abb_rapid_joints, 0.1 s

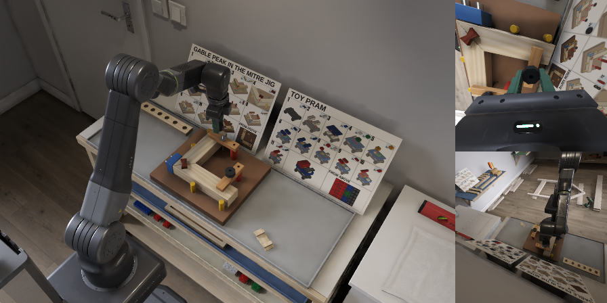R joints -10 45 69 0 66 -98, 643 33 174, 0 0 -100, 95 30 0, 34. Torso joints 470. Base. Camera -173 -611 1226, 53 39 -75, 59 -80 0
MoveAbsJ [-9.6,44.9,69.0,0.0,65.7,-98.1], vmax, fine, tool0;
g_MoveTo 34.1;
Set_torso [470.0];
Set_base [0.0,0.0,0.0];

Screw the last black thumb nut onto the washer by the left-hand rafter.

MoveAbsJ [-7.9,46.4,68.5,0.1,64.8,-103.8], vmax, fine, tool0;
g_MoveTo 0.0;
Set_base [0.0,-0.1,0.0];
